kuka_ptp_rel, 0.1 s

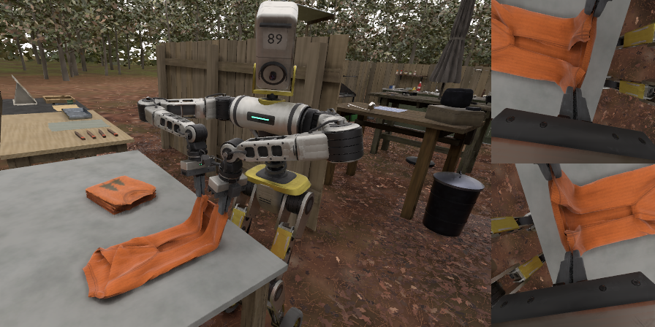R joints 88 43 -98 131 78 -74 13, 323 -92 909, 7 16 -98, 97 -25 3, 3. L joints 97 30 -107 115 92 -66 -21, 358 43 909, -2 -17 -98, -97 25 -2, 3. Torso joints 408. Base. Camera 931 517 1347, -77 -53 -35, -59 81 6

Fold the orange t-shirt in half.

R: PTP_REL {A1 0.55, A2 0.40, A3 0.98, A4 -2.09, A5 2.43, A6 -0.27, A7 -2.77}
R: GRIP(0.6)
L: PTP_REL {A1 0.18, A2 -0.78, A3 0.94, A4 -2.54, A5 1.72, A6 -1.02, A7 -2.00}
L: GRIP(1.9)
